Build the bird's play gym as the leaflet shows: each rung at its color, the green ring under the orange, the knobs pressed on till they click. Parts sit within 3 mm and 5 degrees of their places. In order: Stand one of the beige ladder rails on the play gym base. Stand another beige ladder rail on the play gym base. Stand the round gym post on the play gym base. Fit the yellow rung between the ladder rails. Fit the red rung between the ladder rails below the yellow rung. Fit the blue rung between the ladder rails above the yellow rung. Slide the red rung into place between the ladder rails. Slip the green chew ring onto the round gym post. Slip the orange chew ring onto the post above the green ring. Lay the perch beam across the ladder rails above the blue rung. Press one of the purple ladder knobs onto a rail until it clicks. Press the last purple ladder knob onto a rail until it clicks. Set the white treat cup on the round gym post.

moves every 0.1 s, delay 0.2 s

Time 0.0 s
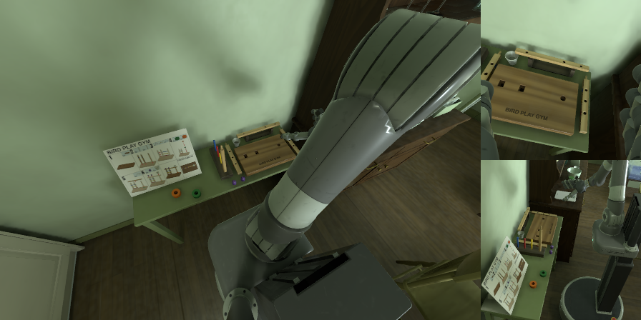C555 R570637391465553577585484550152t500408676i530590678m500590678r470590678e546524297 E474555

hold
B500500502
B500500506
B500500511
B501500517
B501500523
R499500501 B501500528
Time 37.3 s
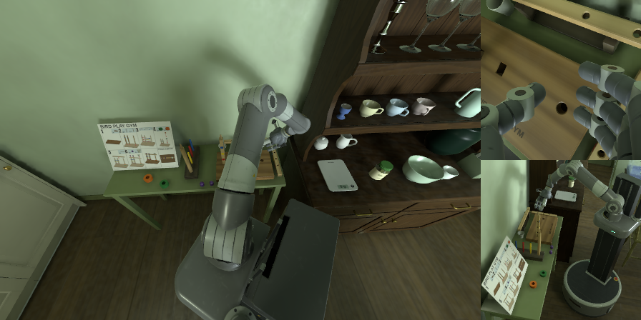C551 R540694430452585523582534545035t500470675i530528678m500528678r470528678e513576364 E438552

R520516517490510488500
R519517517490510488500
R519518517489510488500
R518519517489509488500
R515519514492508490500
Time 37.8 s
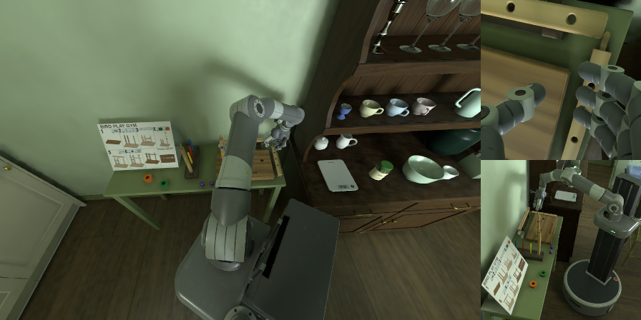C551 R552702440475596511595522522035t500470675i530528678m500528678r470528678e506591371 E438552

R511517510495506493500
R506510505497503496500
hold
hold
hold
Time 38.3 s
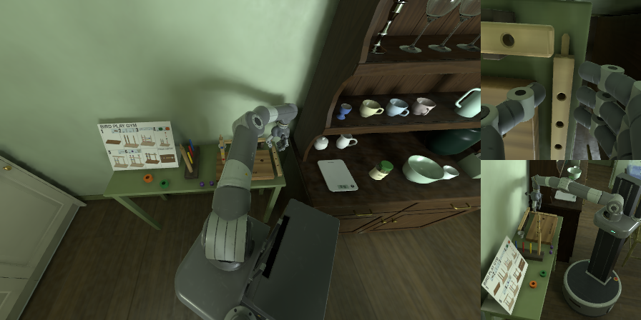C552 R559711446491600498599509507035t500470675i530528678m500528678r470528678e508609374 E438552

hold
hold
R500500500
hold
R501500500
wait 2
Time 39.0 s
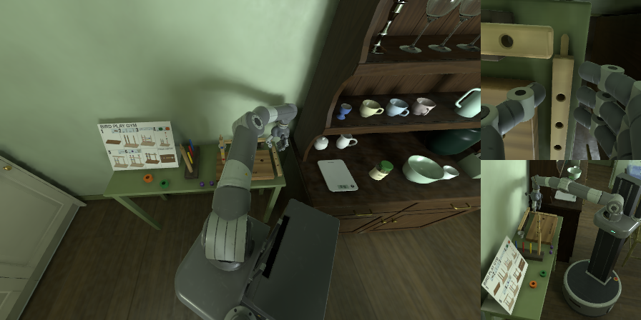C551 R559711446491600499599509507035t500470675i530528678m500528678r470528678e508609374 E438552

R500509500
R499518499501501500500
R500521499
R500517499
R500510500
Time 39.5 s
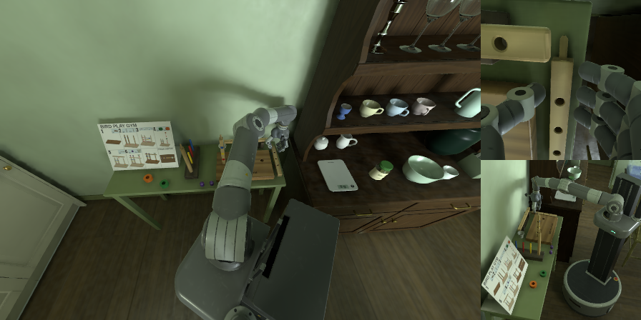C552 R559715446491600499599509507035t500470675i530528678m500528678r470528678e508611374 E438552

hold
hold
Rt500503500i500496500m500497500r500496500
Rt500504500m500496500
Ri500495500m500496500r500495500
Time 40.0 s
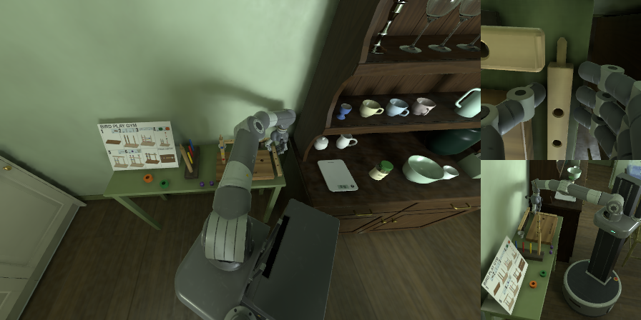C551 R559720446491600500599509507034t500470675i530528678m500528678r470527678e509614374 E438552

Rt500504500i500495500m500496500r500495500
Rt500504500i500495500m500496500r500495500
Rt500499500i500499500m500496500r500500501
Ri500501500m500496500r500501500
Rt500505499i500497499m500499500r500497499
Rt500516495i500492498m500495498r500491497
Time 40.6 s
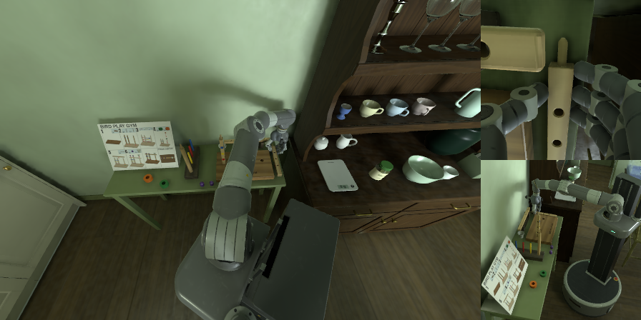C551 R559720446491600500599509507026t500473676i530522678m500522678r470523679e509614374 E438552

Rt500525491i500487496m500490496r500487496
R500499499t500525489i500486495m500488495r500486495
R501494499t500524490m500487495
R501487499i500485495r500485495
R502477498
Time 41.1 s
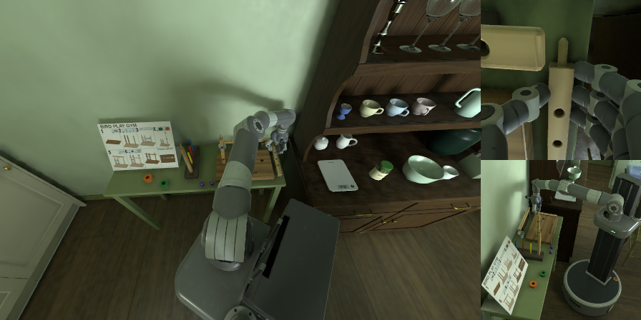C552 R559720446491600500599509507022t500476675i530521678m500522678r470522678e509613374 E438552

R503469497
R503466497e494481499
R503467497
R502474498
R502482498499500500500
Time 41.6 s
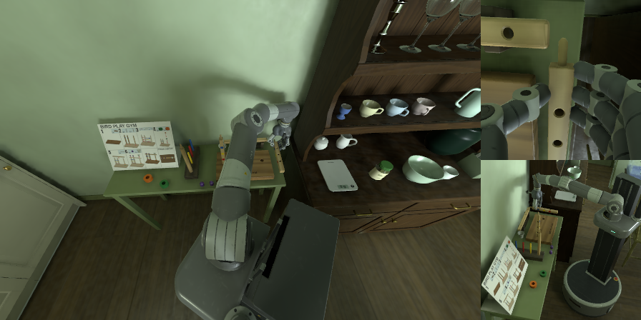C551 R561705445491600500599509507022t500476675i530521678m500522678r470521678e507605374 E438552

R501492499
R500498500
hold
hold
hold
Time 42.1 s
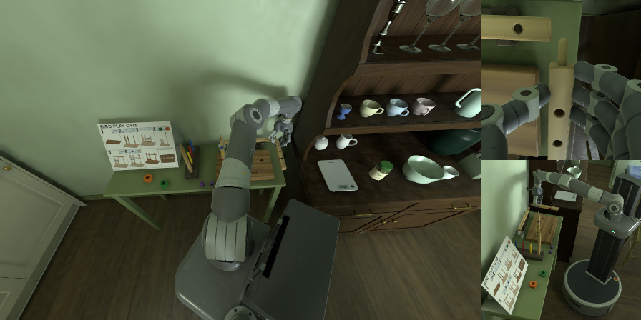C551 R561699444491600500599509507022t500476675i530521678m500522678r470521678e506600373 E438552

R494489497503497503500
R488478493506493506500
R484472491508490509500
R481473490509489510500
R480473491510489511500
R480473490510489512500
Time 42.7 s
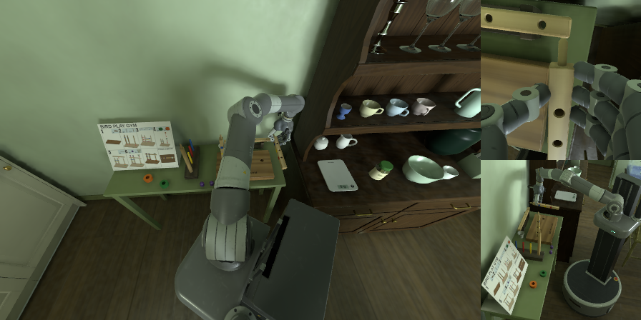C551 R557691442483598506597516517022t500476675i530521678m500522678r470521678e505589371 E438552

R481474489510488511500
R480475490510488511500
R479475491510488512500
R479475490509488512500
R479474489509488512500
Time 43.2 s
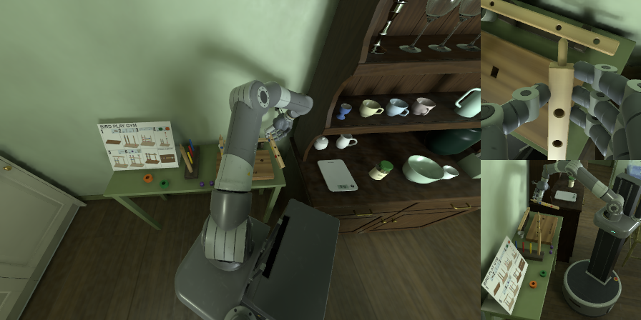C551 R545677437461590519586528542022t500476675i530521678m500522678r470522678e508571362 E438552

R477473490510489511500
R473472489510489511500
R470472488510489512500
R472476488510489512500e508490490
R475481489510488512500
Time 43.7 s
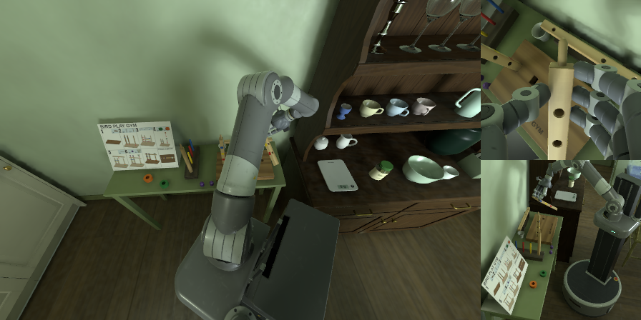C551 R532662431439575525568534565022t500476675i530521678m500522678r470522678e514560354 E438552

R477487491510488513500
R479492492509489513500
R482496492509489513500
R482498492509489513500
R483501493510489513500
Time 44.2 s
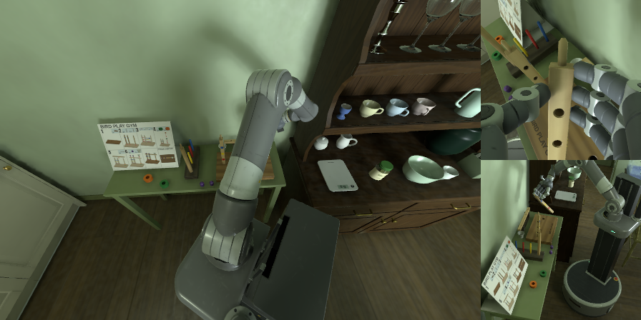C551 R517652425419555523545532584022t500476675i530521678m500522678r470522678e520557350 E438552

R484504493510489513500
R485506493509489512500
R485508494509489512500
R484509494510489513500
R485510494510489513500
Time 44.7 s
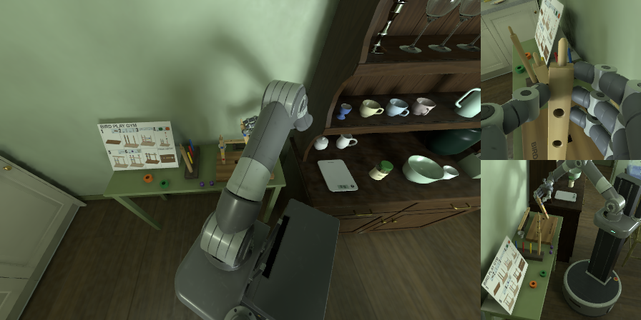C551 R508653421406531512519523595022t500476675i530521678m500522678r470521678e531566352 E438552

R485512494509489512500
R486513494509489511500
R488514495508491510500
R491514497506494508500
R495509498503497504500
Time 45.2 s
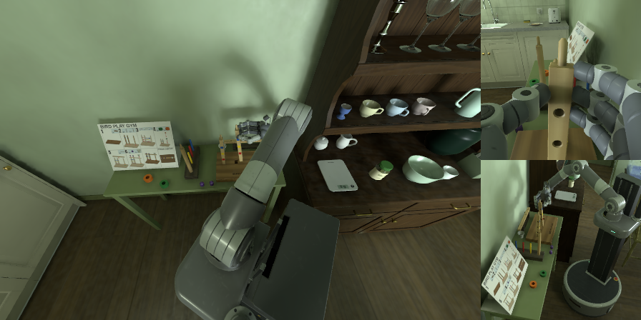C551 R499658417400507494495506600022t500476675i530521678m500522678r470521678e541584356 E438552

R498503499501499501500
hold
hold
R500502500
R500505500
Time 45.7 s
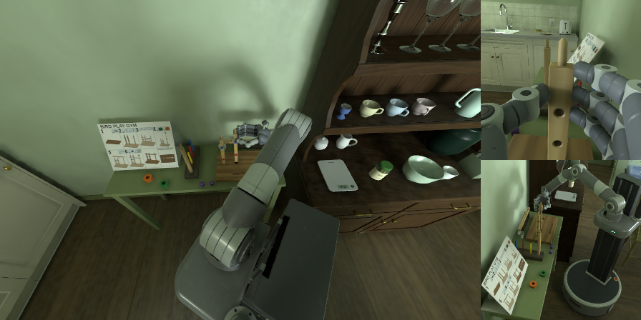C551 R497662416401500489489500599022t500476675i530521678m500522678r470521678e544593357 E438552

R500509500
R500512500
R500516500
R500518500
R500515500t500522491m500486495
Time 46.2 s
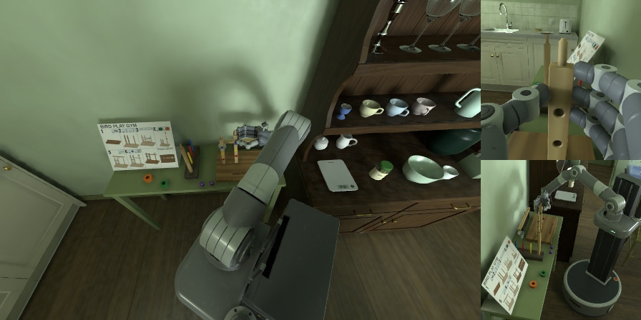C551 R497666416401500489489500599022t500476675i530521678m500522678r470521678e544596358 E438552

R500510500
hold
hold
Rt500518493i500491497m500487495r500491497
Rt500509500i500501501m500498501r500501501
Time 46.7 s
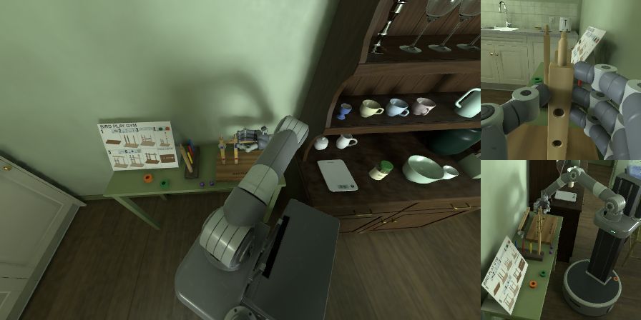C551 R497672417401500489489500599022t500476675i530521678m500521678r470521678e544601359 E438552

R500501499t500483508i500535507m500524506r500535507
Rt500452507i500582493m500539506r500582493
Rt500439501i500590479m500552501r500591479
R500500500t500451495i500557480m500542496r500559479
Rt500468492m500529494r500529482
Ri500513491m500517495r500512491
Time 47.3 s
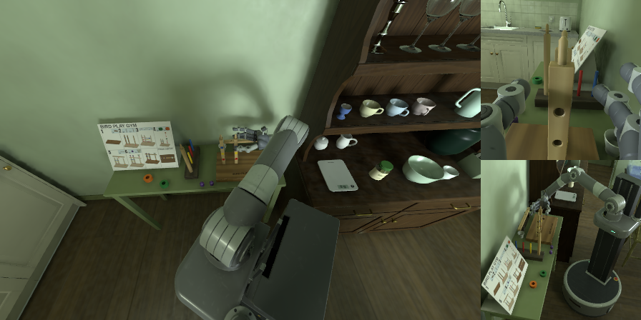C551 R497672416401500489489500599096t500439684i530593677m500559685r470593677e544601359 E438552

Ri500511491r500507493
Rr500504496
Rr500504496
Ri500504496m500501500r500503497
hold
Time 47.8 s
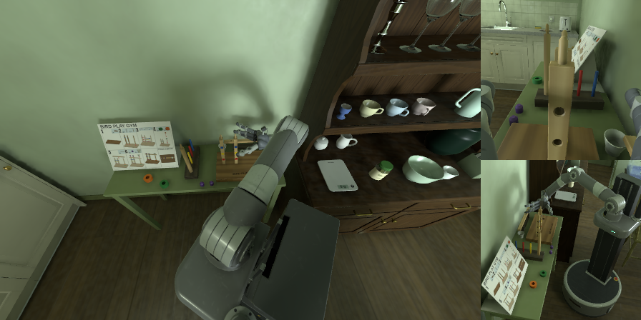C551 R497672416401500489489500599152t500408676i530622660m500590678r470620661e544601359 E438552

Rr500503497
Ri500503497r500503497
Rr500503497
Rr500503497
Rr500503497
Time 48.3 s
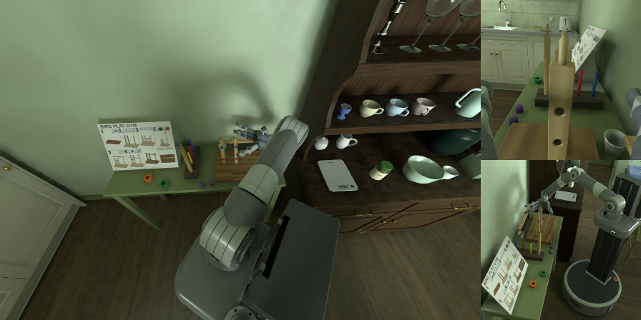C551 R497672416401500489489500599152t500407676i530621660m500591678r470619662e544601359 E438552

Ri500503497r500503497
hold
Rr500505496
Ri500503497r500506495
hold
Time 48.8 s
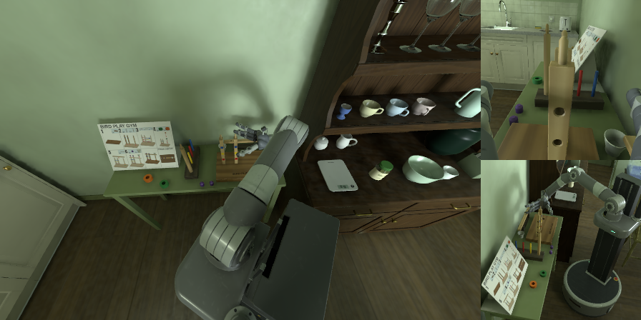C551 R497672416401500489489500599152t500407676i530620661m500591678r470615665e544601359 E438552

Ri500503497r500505496
Ri500506494r500505496
Rr500505496
Rr500503497
R499499500t500504500m500496500
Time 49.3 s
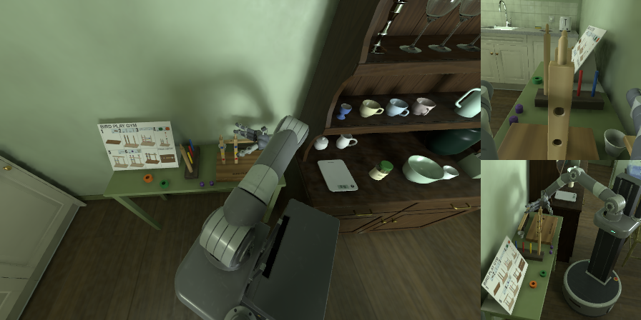C551 R497672416401500489489500599152t500407676i530618663m500591678r470622660e544601359 E438552

R496493500499501499500t500512500m500488500
R491487499498502497500t500512500m500488500
R485481498498503494500t500510499m500489499
R479478498498504491500t500508500m500489500e474453500
R476478498497504490500t500507500m500489500
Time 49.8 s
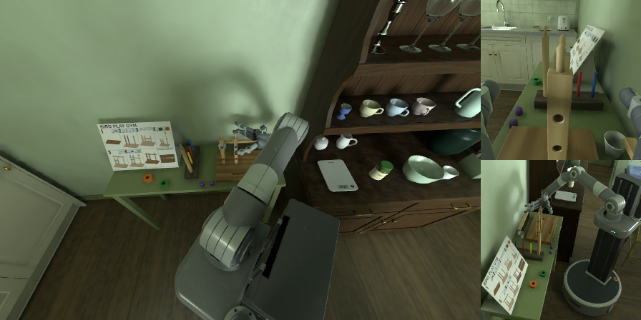C551 R494669416400503491491502600136t500419676i530619662m500578678r470624657e541592358 E438552

R474479498497504490500t500506500m500488500
R474479498497504490500t500507500m500488500
R474480498497505489500t500507500m500488500
R473482497497505489500t500508499m500488500
R472484495498504489500t500509499m500488500
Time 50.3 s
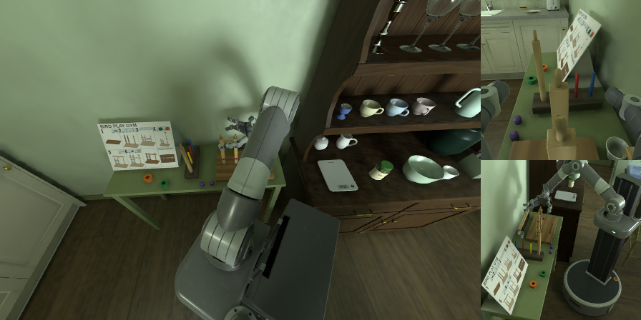C551 R481657415402521499500509600108t500429676i530619662m500560678r470624657e523566355 E438552

R471486494499504489500t500509500m500488500
R469489493500504489500t500509500m500488500
R468492491500504490500t500510500m500488500
R468494489501505490500t500510500m500488500
R470498488501506489500t500510500m500495500
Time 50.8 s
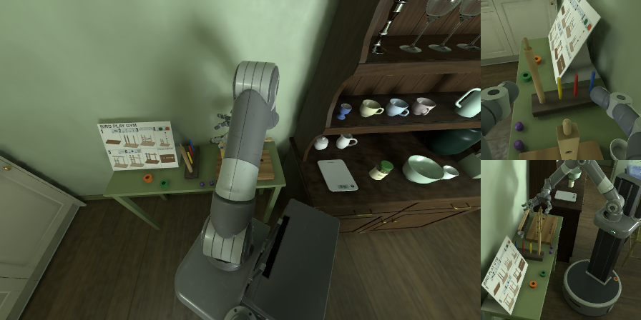C551 R465650413409541506511510599078t500441676i530619662m500542678r470624657e505547344 E438552

R470501485500506489500t500511500m500495500
R472505485500506490500t500512500m500496500
R474507485500506491500t500512500
R475508484499506490500t500512500
R475509484499506490500t500503499i500505495m500494499
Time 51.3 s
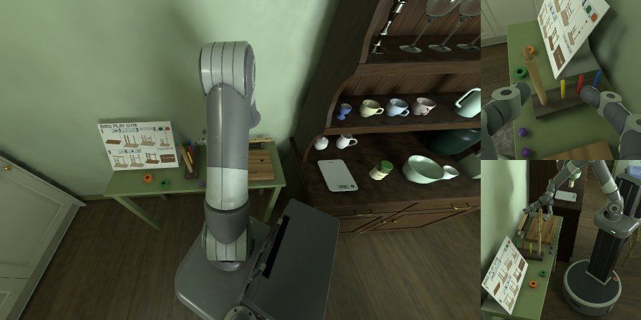C551 R450651406419556516523506597055t500454676i530619662m500533678r470624657e493537333 E438552

R475510484499506491500t500510497i500503498m500483495r500495504
R476511485499506491500t500502500i500506495m500498500r500501500
R476511487499506491500t500510498i500503497m500492497r500497503
R478511488500506492500t500501501i500503497m500510502r500503498
R483511491500504494500t500500501i500502498
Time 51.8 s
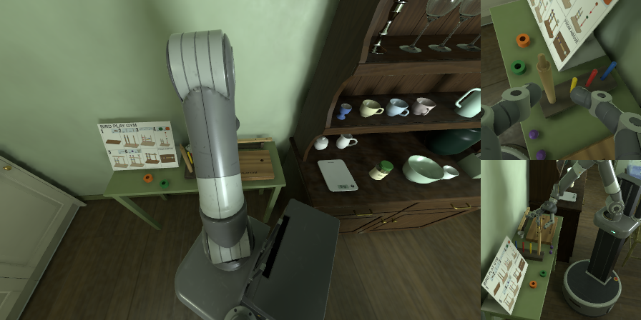C551 R437657398432569523535503594031t500466675i530621660m500521676r470622659e484531321 E438552

R488508496500502497500
R493505499500501498500
hold
R500499499500500500500
R500499500
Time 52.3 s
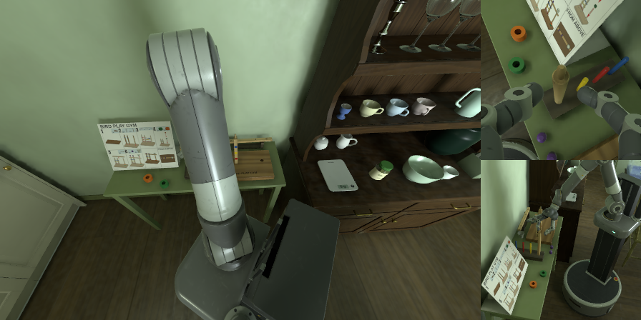C552 R429662394440575527541500591040t500467676i530624657m500530678r470624658e479530318 E438552

R499501501t500504500m500497500
R495506503t500505500m500496500
R491512505t500505500
R490514505t500505500m500496500
R491512505t500505500m500496500
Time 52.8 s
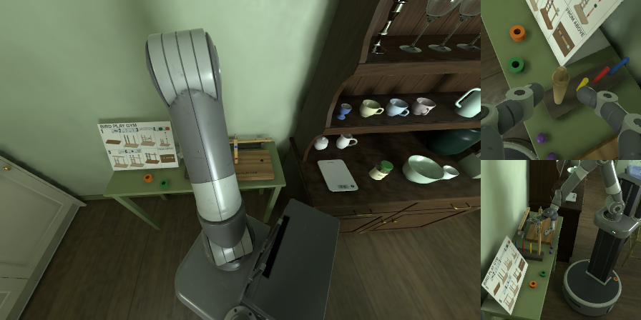C551 R428663395440575527541500591036t500470676i530624657m500529678r470624658e479530319 E438552

R495506503t500505500
Rt500505500m500496500
Rt500505500m500496500
Rt500505500
R500501500t500505500m500496500
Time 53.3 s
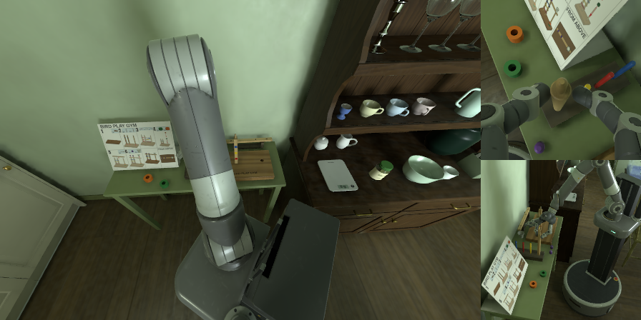C551 R424668397440575527541500591023t500476676i530624657m500523678r470624658e476533324 E438552

Rt500503499m500494499
Rt500512495i500494505m500480492r500497502
R500498500t500520490i500493506m500467484r500493506
R500489500t500523488i500493506m500464481r500491507
R500478500t500524489i500492506m500464481r500493506
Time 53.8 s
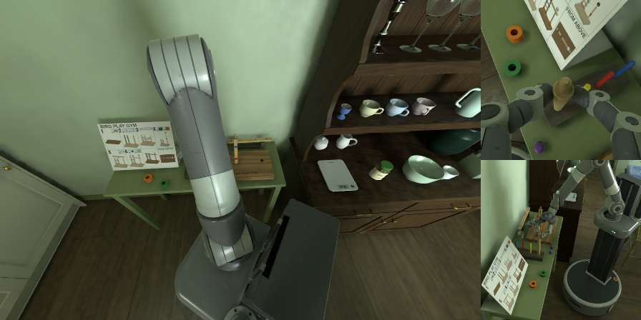C551 R424668397440575527541500591016t500480676i530623658m500520678r470623659e476533324 E438552

R500472499i500492506r500495504
R500473499i500492506r500497502
R500484500i500492505
Ri500492505m500463481r500498502
Ri500494504r500497502
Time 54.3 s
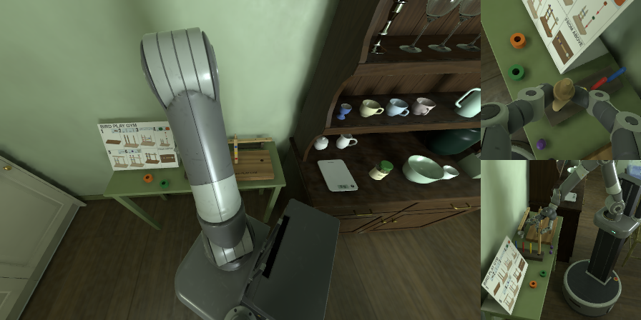C551 R424656396440575528542500591014t500482675i530610668m500520677r470610669e479528315 E438552

Ri500494503r500498501
R502498500
R511490501499503499500
R523481503498507497500t500523490i500496501r500504497
R535476503499510494500i500496502
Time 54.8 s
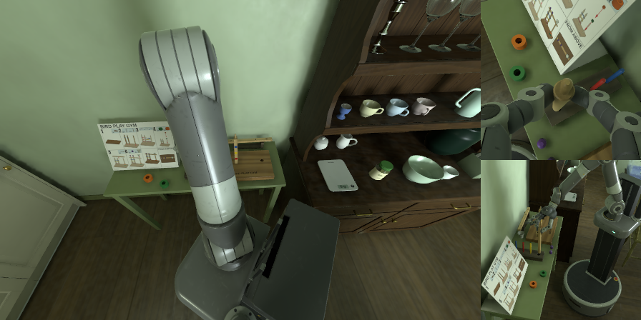C551 R425656396440575527541500591014t500482675i530600674m500520677r470604673e479528315 E438552

R544477503499512493500i500496502
R548479504499513493500
R550481505499513493500
R551484505500514494500
R552488504501514496500
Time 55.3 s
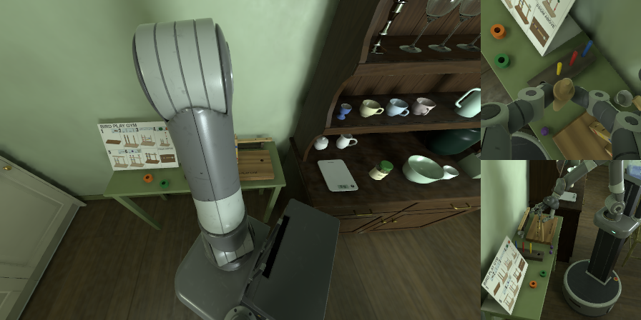C551 R444644399454581536558497581014t500482675i530596676m500520677r470602674e485523300 E438552

R553493503502514498500
R554496503503514500500
R554500503503513503500
R554503503503513505500
R553507505503513506500
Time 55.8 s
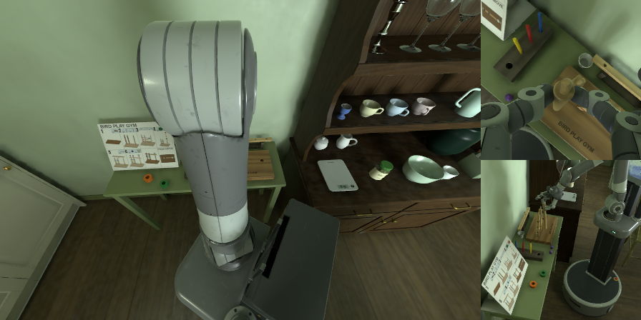C551 R473639401469582548577492563014t500482675i530595676m500520677r470602674e492521290 E438552

R552508508503513506500
R551512512502514504500
R549515515501516503500
R547518516501517501500
R546519517501518499500
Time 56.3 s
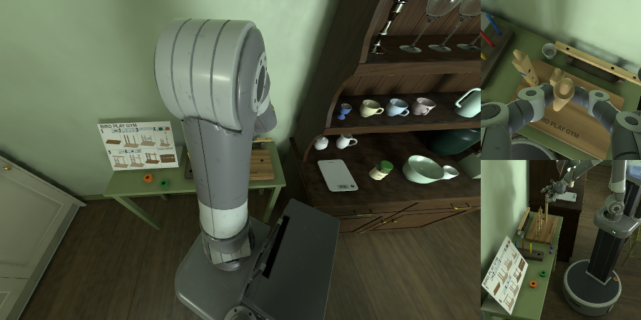C551 R502642405474576559591498542014t500482675i530595676m500520677r470602674e494522297 E438552

R545521517501519498500
R542522517500518499500
R534521515500515499500
R524518510500511498500
R511510505500506498500
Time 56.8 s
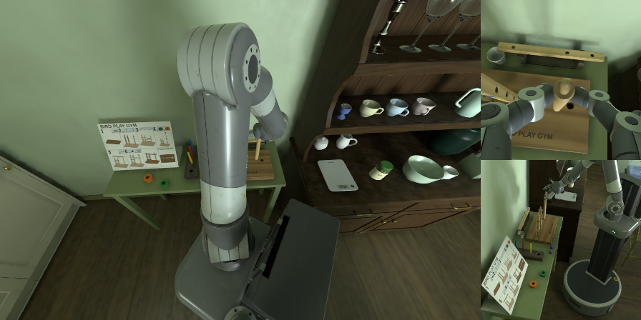C551 R528653415494576565599499511014t500482675i530595676m500520677r470602674e493528316 E438552

hold
R499500500
hold
hold
R499502500
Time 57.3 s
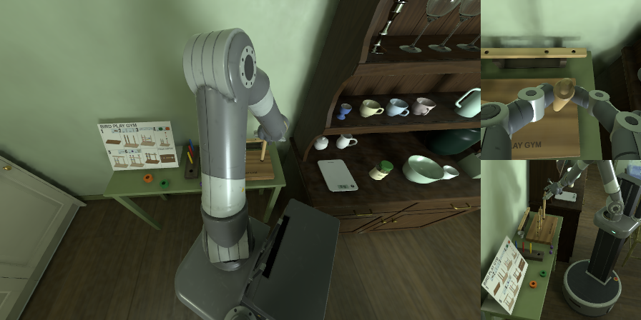C551 R535658418502576565600497500014t500482675i530595676m500520677r470602674e493531323 E438552

R500505499501500500500
R500509499
R500512500
R500515500
R500517500e501508515
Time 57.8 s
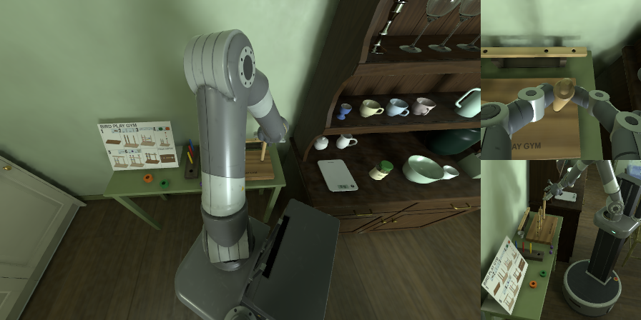C551 R535661418502575566600497500014t500482675i530595676m500520677r470602674e492533326 E438552

R500514500
R500509500
R499505500
hold
hold
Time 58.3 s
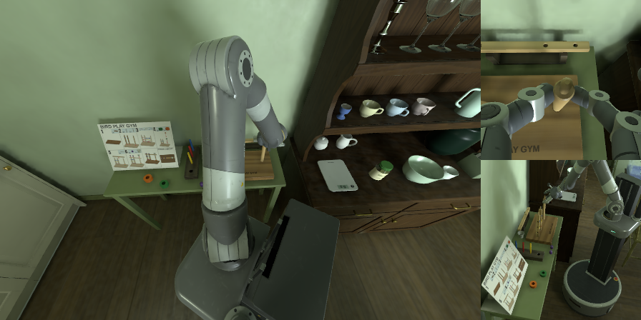C551 R535668418502575566600497500014t500482675i530595676m500520677r470602674e492536332 E438552

Rt500517493m500471487r500505497
R500501499t500506498m500490497r500502499
Rt500499500m500501500r500501500
Rt500498500m500502500r500499500
Rt500497500m500502500
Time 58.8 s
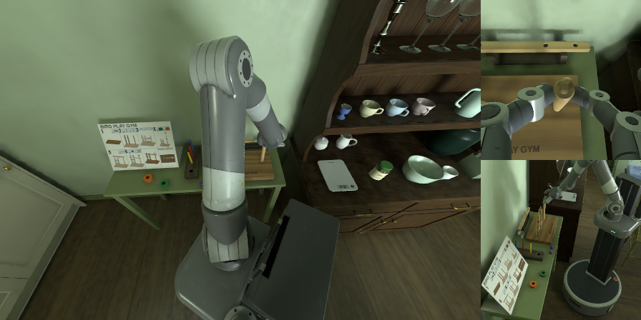C551 R535668418502575566600497500017t500481675i530595676m500521678r470603674e492536332 E438552

R499499499t500496500m500503500r500498502
R499493494t500490500i500514492m500507500r500510494
R499486489i500519489m500506500r500516489
R496474481500499500500i500523486m500503500r500517488
R492463476501497500500t500499500i500516488m500498500r500514489
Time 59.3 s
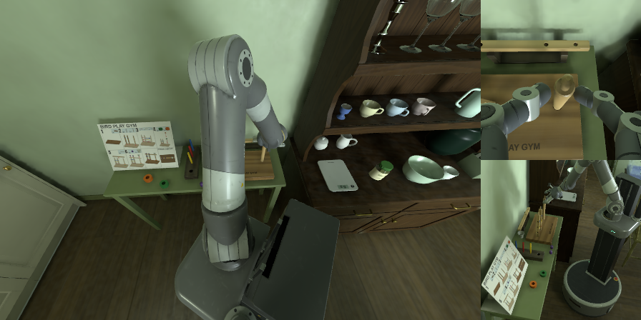C552 R535667416502575566600497500029t500474675i530602673m500527678r470606672e492535330 E438552

R483459481501494501500i500510492r500509492
R474461492502491501500i500506495r500506495
R464471507502488501500
R456482516502486501500
R452490518501485501500
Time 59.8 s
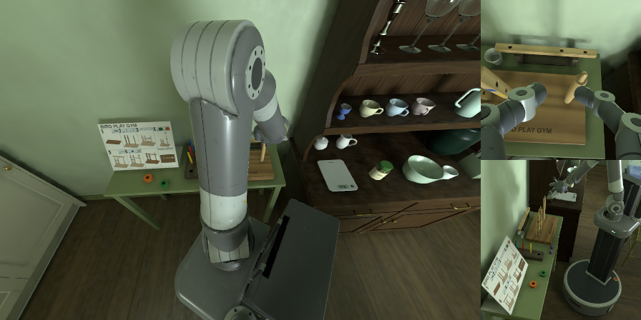C551 R525647408495573568599498510031t500471675i530624658m500526678r470624657e494524306 E438552

R450496517501485502500
R449500513500486502500
R449502510499486501500
R448504508499486501500
R449506507499487501500
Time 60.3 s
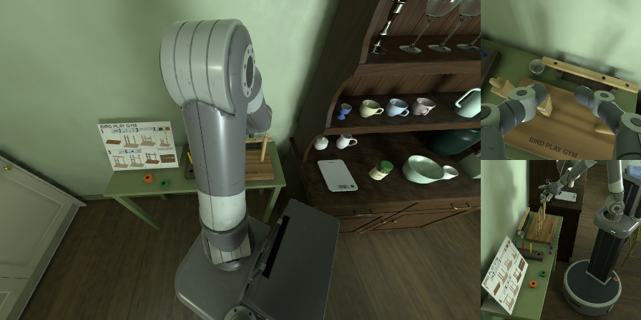C551 R498644416475572565593499537031t500471675i530624657m500526678r470625657e491524305 E438552

R448508506499488501500
R449509506499489500500
R449511506498491500500
R449513507498492500500
R451517506498494500500
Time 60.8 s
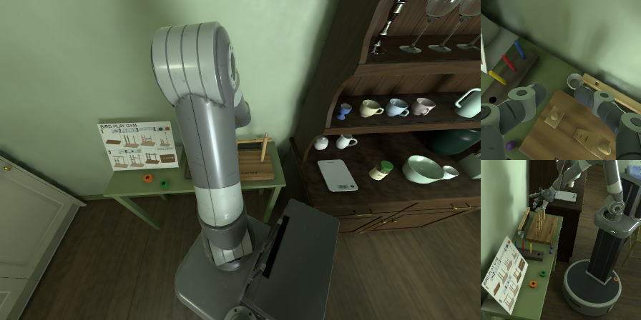C551 R469648420461574555582501557031t500471675i530624657m500526678r470625657e485526312 E438552

R452521504498495500500
R455527499498496500500e485512519
R460532494499497500500
R466536487500498499500
R471539481500498498500
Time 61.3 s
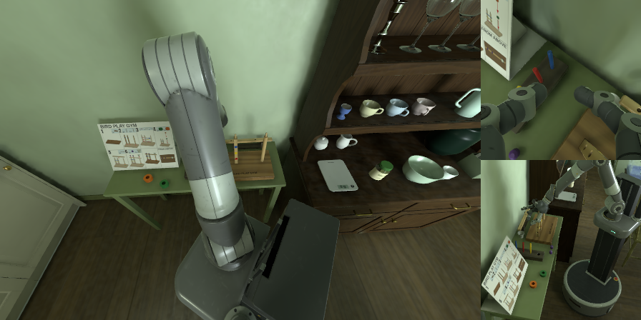C551 R441662420456576547576503565031t500471675i530624657m500526678r470625657e474534324 E438552

R475541477500498498500
R479541477501499498500
R483535483501499499500
R487527490501499499500
R494515495
